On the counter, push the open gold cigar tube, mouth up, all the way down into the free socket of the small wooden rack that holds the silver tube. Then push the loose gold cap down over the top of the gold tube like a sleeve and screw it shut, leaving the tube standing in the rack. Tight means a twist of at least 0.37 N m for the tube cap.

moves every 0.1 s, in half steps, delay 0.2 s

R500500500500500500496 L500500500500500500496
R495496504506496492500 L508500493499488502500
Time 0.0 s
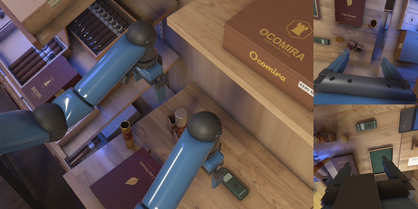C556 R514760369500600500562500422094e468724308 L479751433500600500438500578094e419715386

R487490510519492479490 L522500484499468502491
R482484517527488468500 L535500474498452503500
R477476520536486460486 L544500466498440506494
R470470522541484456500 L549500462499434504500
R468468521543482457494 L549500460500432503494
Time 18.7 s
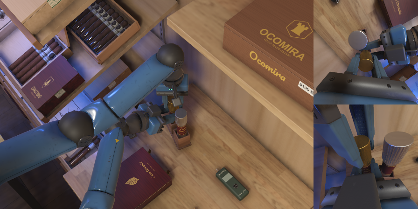C556 R498789437578542547552500414029e440755331 L496776435499600499400499506036e432732390

L503504502500610497500
L503504502500610497500
L502504501500610497500
L502504501500610497500
L503502500500610497500
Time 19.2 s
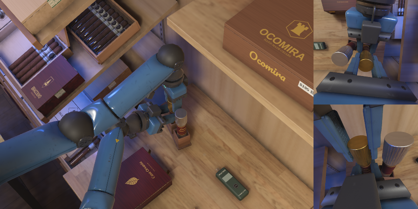C556 R498789437577542547552500414029e440755331 L496776435499600500454500589036e432732390

L503502500500610497500
L503502500500608497500
L503502500498600499500
L503502500498590499500
L502502501500578497500
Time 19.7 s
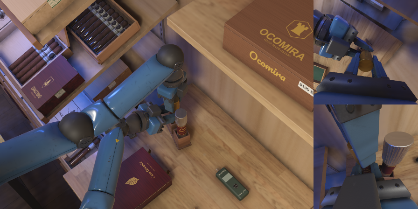C556 R498789437578542547552500414029e440756331 L496776435500600500562500579036e432733390

L502502501500568497500
L502502501498558499500
L502502501498550499500
L502502501501544498500
L502502501501538498500
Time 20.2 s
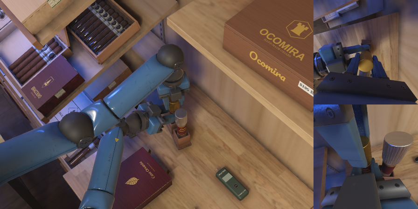C556 R498789437578543546551500414029e440755331 L496777435500600500598500521036e432733390

L503502500500526500500
L502502501500514500500
L502502501501510498500
L502502501501510498500
L502502501501510498500
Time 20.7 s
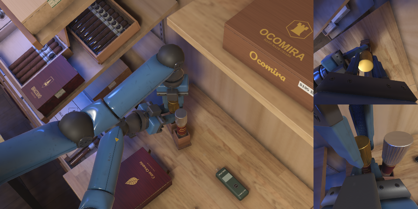C556 R498789436578543546550500414029e440755331 L496777435499600500600501495036e432732390

L502502501500508500500
hold
hold
hold
R500500500500500500500
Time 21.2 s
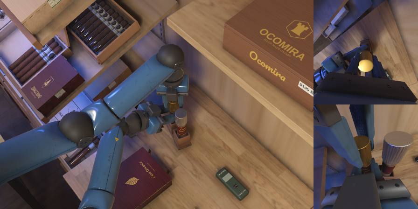C556 R498789436578543546550500414029e440755331 L496777435500600500600500491036e432732390

hold
L500502500501504498500
L500502500
R500500500500500500500
hold
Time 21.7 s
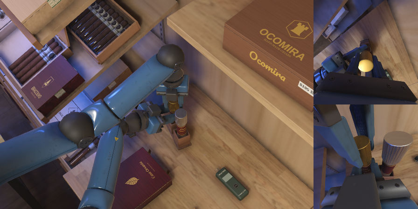C556 R498789436578543545549500413029e440754332 L496777435500600500599500489036e432733390

hold
hold
R500500500499498502511 L502502501500500500510
hold
hold
hold
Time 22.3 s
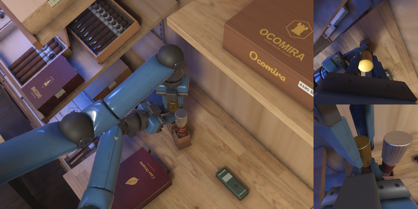C556 R498789436579543544549500413029e440754332 L496777435500600500599500489036e432733390

R496498499500498500500 L500494500
R482492491500496500500 L498480499
R465486483500496500506 L498462499501500498505
R446478478 L500444500
R433472479500500500509 L500432503500500500510
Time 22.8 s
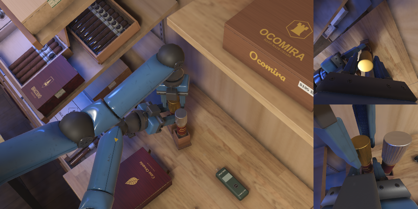C556 R497789436578543546551500414040e439757330 L496775435500600500599500489046e432732390

R427470484 L500432503
R426470488500500500508 L502438504500500500509
R428472492 L502448504
R432476496500500500507 L502460504
R444480497 L500480503
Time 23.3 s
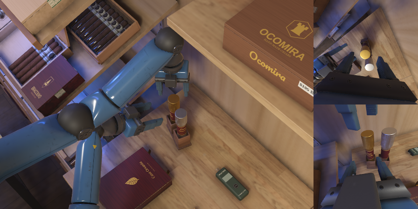C556 R479781431577544547552500414063e431765324 L496759436501600500599499489070e434723391

R457484500 L500494500
R477492500
hold
hold
hold
